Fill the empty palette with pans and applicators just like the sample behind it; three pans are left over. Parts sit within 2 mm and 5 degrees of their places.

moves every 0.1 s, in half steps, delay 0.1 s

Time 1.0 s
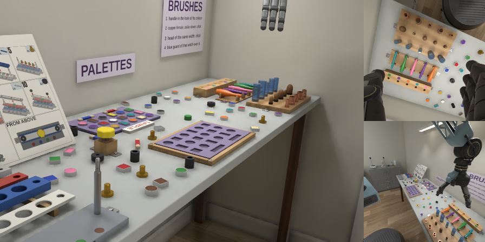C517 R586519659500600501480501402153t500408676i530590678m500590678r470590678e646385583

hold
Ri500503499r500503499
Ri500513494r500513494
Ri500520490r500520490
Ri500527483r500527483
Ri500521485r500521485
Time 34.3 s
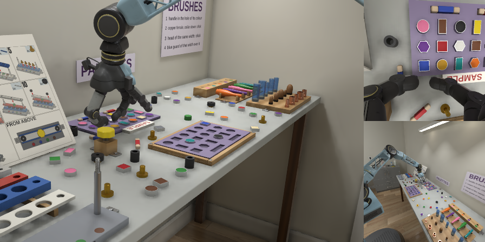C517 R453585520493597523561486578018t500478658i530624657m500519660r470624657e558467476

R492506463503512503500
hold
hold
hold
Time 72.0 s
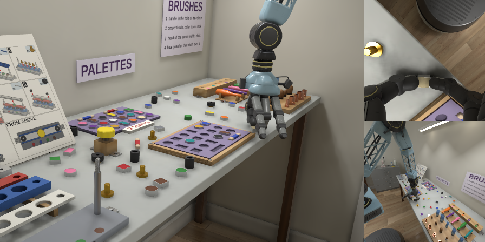C517 R562593556501600494519494402017t500478658i530622660m500518660r470621659e607418564

Ri500497502
Rr500497503
Rt500501500r500499501
Ri500501499m500499500r500500499
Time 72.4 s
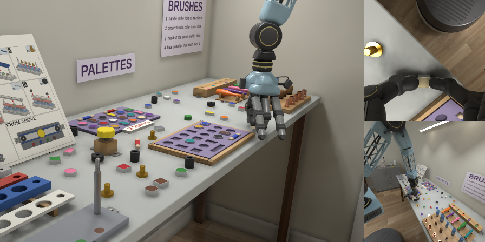C517 R562593556501600494519494402017t500478657i530616663m500518660r470617663e607418564

R500498500t500499500i500502499m500501500r500501499
R500496500
R500494500t500498500m500502500
R500488500t500497500i500503498m500504500r500503497
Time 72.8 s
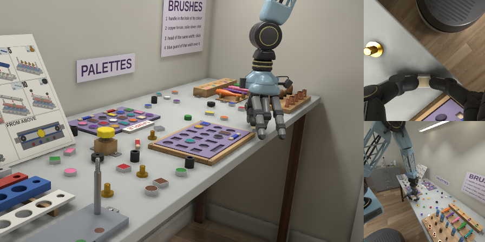C517 R561593556501600494519494402018t500478657i530618662m500519660r470618662e607418564

R500482500500498500500t500499500i500504496m500502500r500505496
R500478500500492500500t500497500i500505496m500504500r500505496
R497478500500484500500r500504497
R494480500500480500500
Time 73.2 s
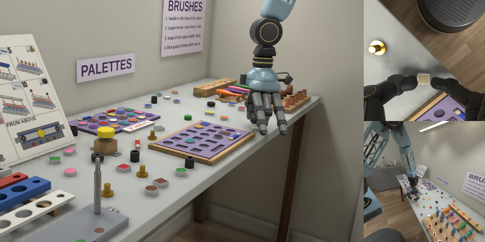C517 R562590556501600494521494402023t500476657i530622659m500522660r470623659e610416564

R494482500500482500500i500501499
R496490499500488500500
R497496500
hold
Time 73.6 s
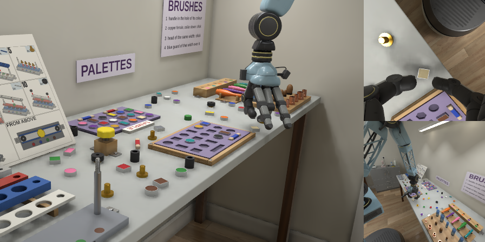C517 R561586556501600495533495406027t500474657i530624657m500524660r470625657e613415564

hold
hold
R501518499500502500500
R503536497
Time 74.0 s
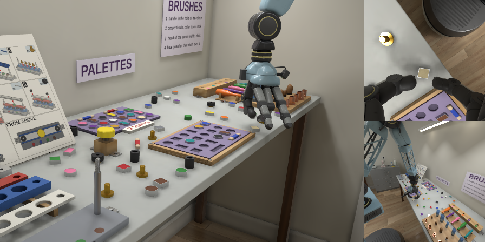C517 R560586556501600495533494406027t500474657i530625657m500524660r470624657e613415564

R503538497
R500526500
R500512500
hold
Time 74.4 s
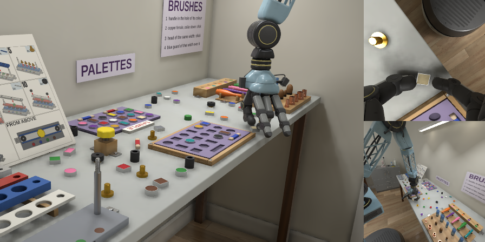C517 R561593556502600494532494406027t500474657i530625657m500524660r470624657e607418566

hold
Rt500502500m500498500
R500500500t500505500m500495500
hold
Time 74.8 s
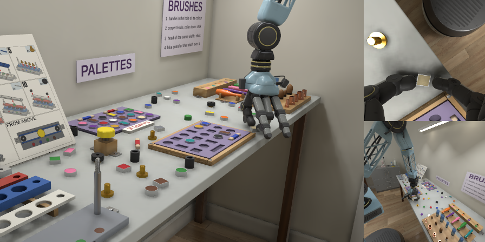C517 R561593556501600495532494406027t500474657i530625657m500524660r470624657e607419566

Rt500504500m500495500
Rt500503500m500495500
Rt500503500m500495500
Rt500499500i500499501m500498499
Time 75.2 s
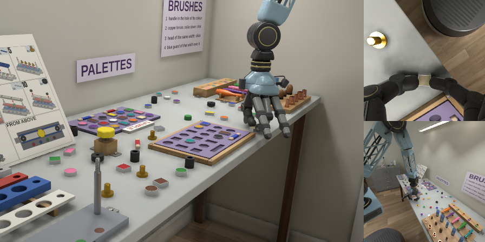C517 R561593556501600495532494406017t500478658i530625657m500519660r470624657e607419566

Rt500499499i500496504r500498502
Ri500495504r500497503
Rt500502499m500498499r500496503
Ri500497502
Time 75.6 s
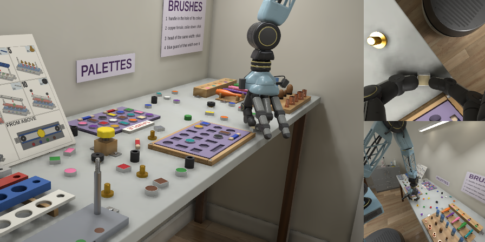C517 R561593556501600495532494406017t500477658i530621660m500517660r470623659e607419566

Ri500496503r500498502
Rr500496503
hold
R500498500r500498501
R500496500r500499501
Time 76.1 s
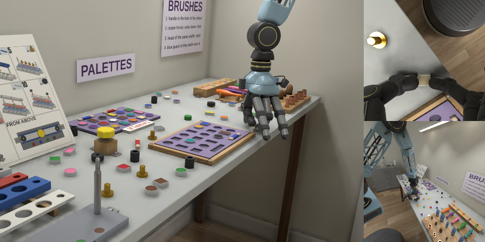C517 R561593556501600495532494406017t500478658i530616664m500518660r470616664e607419566

R500492500
R500486500
R492478494500498500500
R476470484500490500500
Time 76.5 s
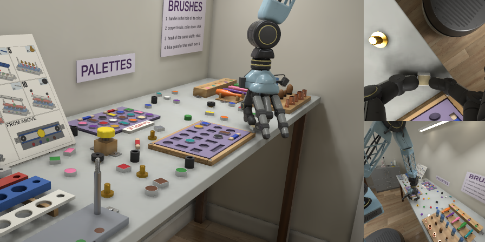C517 R561592556501600495532494406017t500478658i530616664m500518660r470616664e608418565

R454462467500482500500
R434458455500476500500
R423462447500474500500
R416470442500472500500
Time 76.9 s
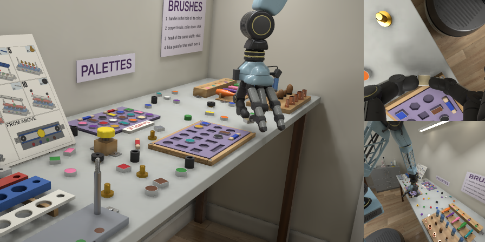C517 R552585550502600495542495409017t500478658i530616664m500518660r470616665e609416563

R415478441500472500500
R413482439500472500500
R415490441500472500500
R413496439499472501500
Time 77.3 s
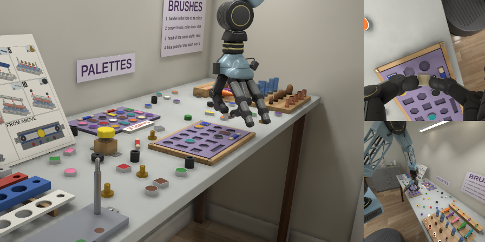C517 R535579539503600496559495419017t500478658i530616664m500518660r470616665e602419560

R412502441499472501500
R412506441500472500500
R415514441500472500500
R416524442499472501500
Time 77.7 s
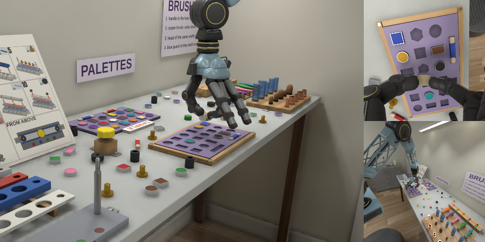C517 R518579527505600496574494433017t500478658i530616664m500518660r470616665e590427559

R426530449500476503500
R441532460500480503500
R465524473500486503500
R485512490
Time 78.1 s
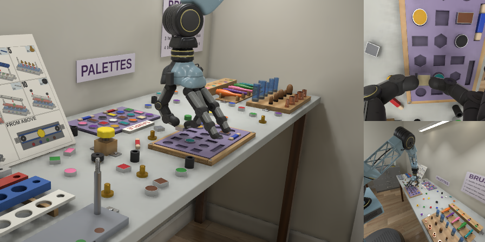C517 R502585516505600497584494447017t500478658i530616664m500518660r470616665e577439556

hold
R501500501500500500500
R501500501500500500500
R501502501
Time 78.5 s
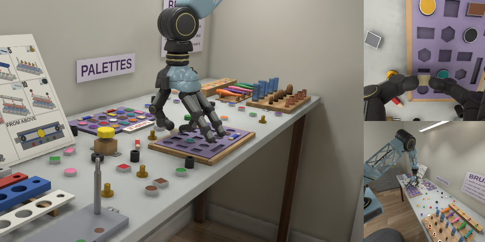C517 R500586515505600497586495449017t500478658i530616664m500518660r470616665e575441556

R503510500
R503520500
R500522500
R500516500
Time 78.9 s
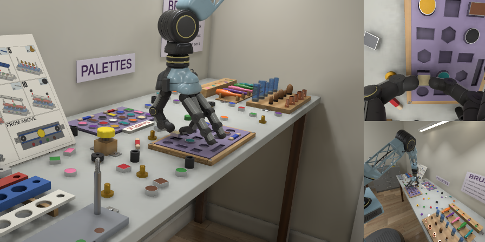C517 R501588515505600497586495449017t500478658i530616664m500518660r470616665e574441556

R500508500
hold
hold
hold
